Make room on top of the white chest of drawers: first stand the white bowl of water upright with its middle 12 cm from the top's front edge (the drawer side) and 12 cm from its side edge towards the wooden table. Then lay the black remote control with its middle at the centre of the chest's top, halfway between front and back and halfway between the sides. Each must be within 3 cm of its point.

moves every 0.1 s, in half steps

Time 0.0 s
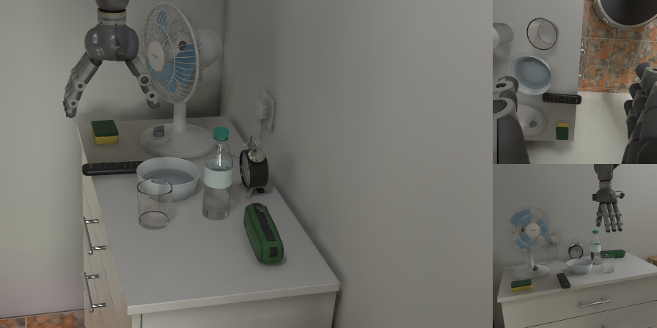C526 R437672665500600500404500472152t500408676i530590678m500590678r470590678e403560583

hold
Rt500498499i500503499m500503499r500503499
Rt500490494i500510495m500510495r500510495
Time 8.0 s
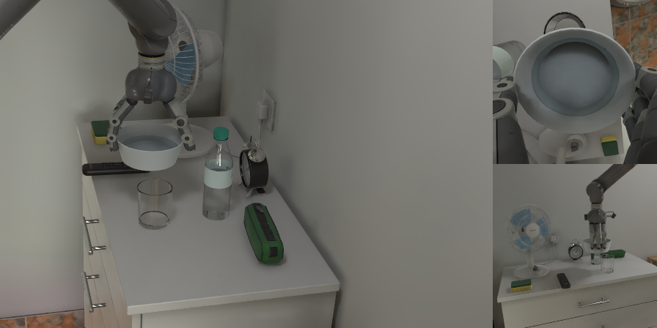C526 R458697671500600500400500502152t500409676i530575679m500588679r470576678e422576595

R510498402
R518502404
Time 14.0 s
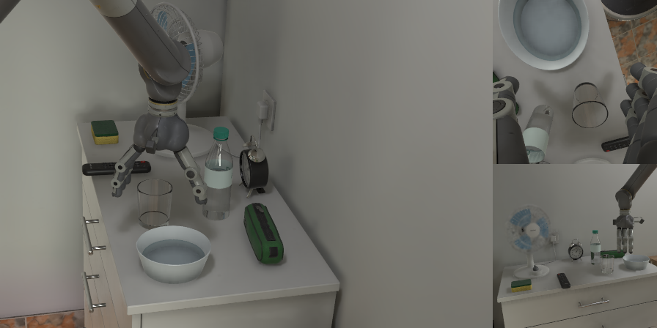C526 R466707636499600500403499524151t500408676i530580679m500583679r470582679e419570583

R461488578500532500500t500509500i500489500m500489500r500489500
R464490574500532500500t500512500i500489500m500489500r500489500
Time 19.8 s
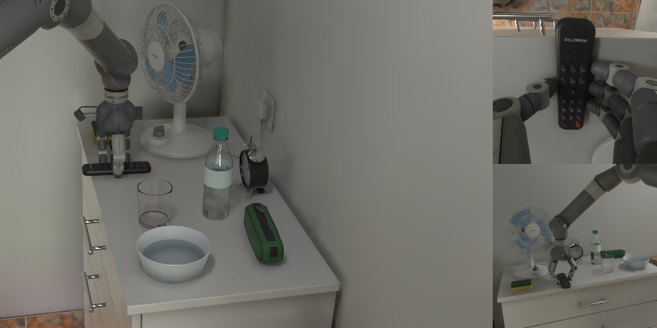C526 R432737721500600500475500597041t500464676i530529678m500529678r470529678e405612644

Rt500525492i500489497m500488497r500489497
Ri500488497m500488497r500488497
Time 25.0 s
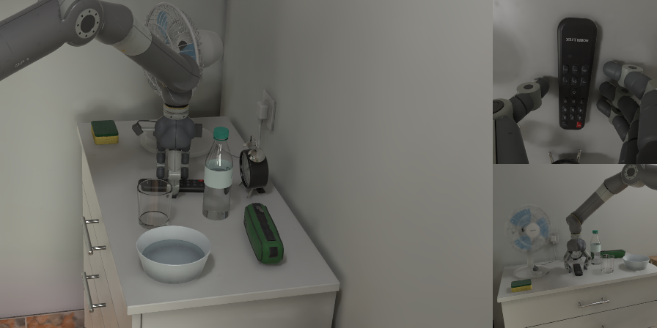C526 R470738703500600500490500599070t500452676i530546678m500546678r470546678e422616634

hold
Rt500502500i500498500m500498500r500498500
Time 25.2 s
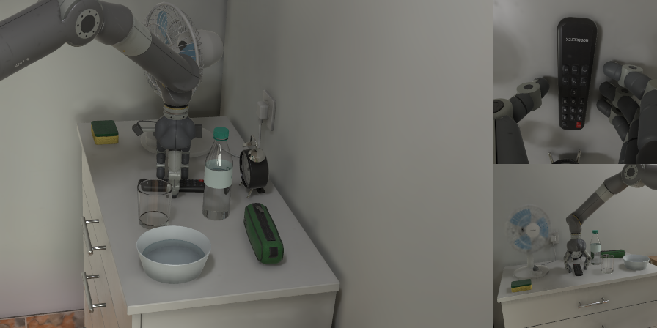C526 R470738703500600500490500599070t500452676i530546678m500546678r470546678e422616634

Rt500505500i500495500m500495500r500495500
hold
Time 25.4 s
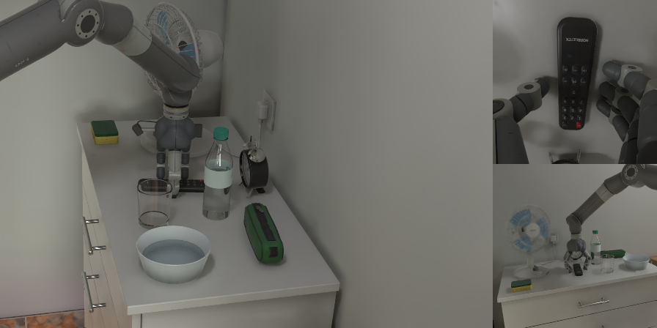C526 R470738703500600500490500599067t500453676i530544678m500544678r470545678e422616634

Rt500505500i500495500m500495500r500495500
Rt500505500i500495500m500495500r500495500
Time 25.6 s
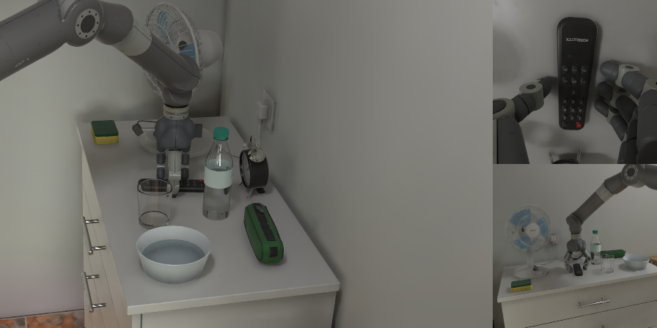C526 R470738703500600500490500599062t500456676i530541678m500541678r470542678e422616634

Rt500505500i500495500m500495500r500495500
Rt500505500i500495500m500495500r500495500
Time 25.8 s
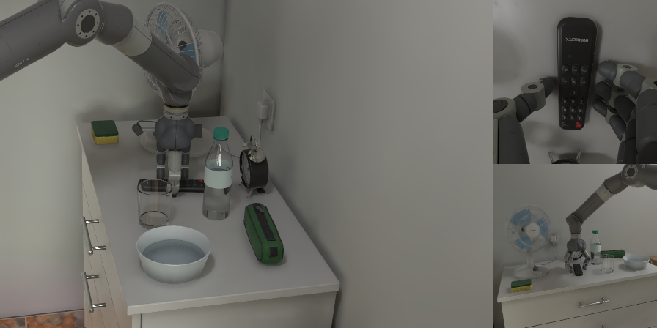C526 R470738703500600500490500599056t500459676i530538678m500538678r470539678e422616634

Rt500505500i500495500m500495500r500495500
Rt500505500i500495500m500495500r500495500
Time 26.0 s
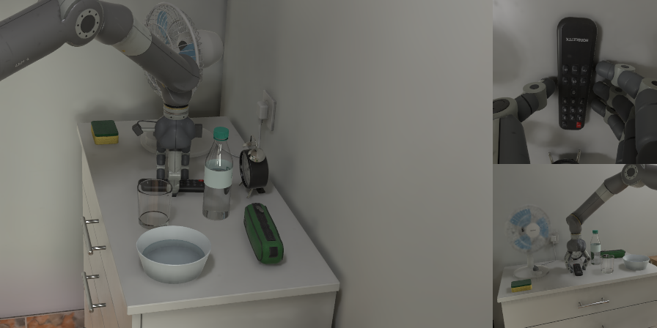C526 R470738703500600500490500599051t500461676i530535678m500536678r470537678e422616634

Rt500505500i500495500m500495500r500495500
Rt500505500i500495500m500495500r500495500
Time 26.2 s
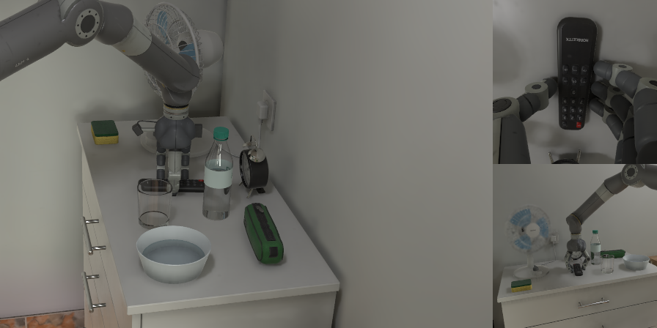C526 R470738703500600500490500599045t500464676i530532678m500533678r470534678e422616634

Rt500505500i500495500m500495500r500495500
Rt500499500i500499500m500499500r500495500
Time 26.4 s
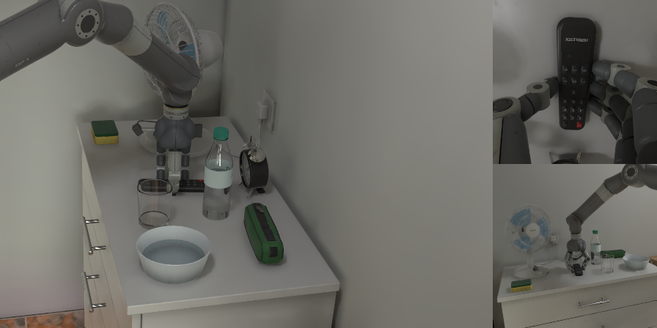C526 R470738703500600500490500599042t500465676i530531678m500531678r470531678e422616634

Rt500502500i500499500m500499500r500499500
Rt500512497i500495499m500495499r500496499
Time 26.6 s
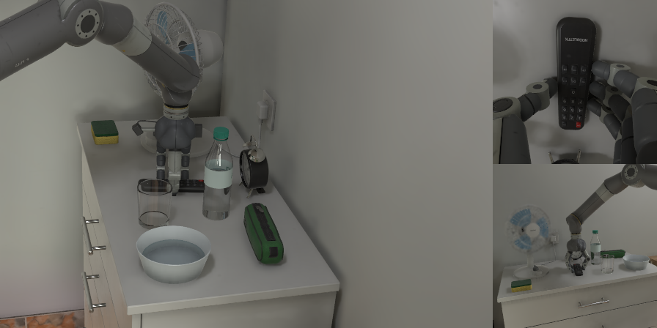C526 R470737703500600500490500599043t500464676i530531678m500531678r470530678e422616634

Rt500521493i500490497m500490497r500492497
Rt500525492i500487497m500488497r500489497
